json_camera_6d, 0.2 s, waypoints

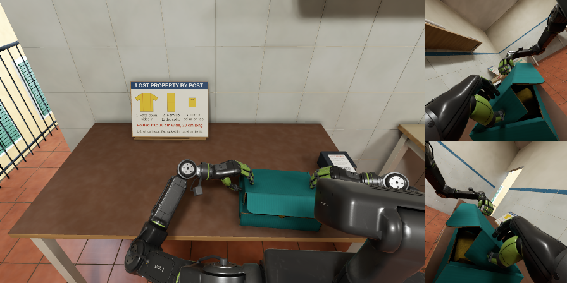R 375 172 830, -62 53 58, -72 -68 -13, 34, tips 15 22 125, 21 71 126, 4 71 126, -13 72 122, -28 74 109. L 118 158 850, 65 60 47, -75 61 27, 34, tips 15 -22 124, 21 -71 126, 4 -72 126, -12 -72 122, -28 -73 109. Base. Camera 1572, -1 -80 -60
{"right": {"position": [0.375, 0.172, 0.830], "rotation": [-0.328, 0.496, -0.804, -0.717, -0.685, -0.130], "gripper": 0.034, "thumb": [0.015, 0.022, 0.125], "index": [0.021, 0.071, 0.126], "middle": [0.004, 0.071, 0.126], "ring": [-0.013, 0.072, 0.122], "little": [-0.028, 0.074, 0.109]}, "left": {"position": [0.118, 0.158, 0.850], "rotation": [0.124, 0.526, -0.841, -0.749, 0.606, 0.269], "gripper": 0.034, "thumb": [0.015, -0.022, 0.124], "index": [0.021, -0.071, 0.126], "middle": [0.004, -0.072, 0.126], "ring": [-0.012, -0.072, 0.122], "little": [-0.028, -0.073, 0.109]}, "base": [0.000, 0.000, 0.000]}

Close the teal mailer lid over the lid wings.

{"right": {"position": [0.359, 0.164, 0.841], "rotation": [-0.373, 0.489, -0.789, -0.700, -0.706, -0.107], "gripper": 0.034, "thumb": [0.015, 0.022, 0.125], "index": [0.021, 0.072, 0.126], "middle": [0.004, 0.071, 0.126], "ring": [-0.013, 0.072, 0.122], "little": [-0.028, 0.074, 0.109]}, "left": {"position": [0.101, 0.155, 0.854], "rotation": [0.158, 0.522, -0.838, -0.743, 0.622, 0.247], "gripper": 0.033, "thumb": [0.016, -0.024, 0.125], "index": [0.021, -0.071, 0.126], "middle": [0.004, -0.072, 0.126], "ring": [-0.012, -0.072, 0.122], "little": [-0.028, -0.073, 0.109]}, "base": [-0.008, -0.003, -0.026]}
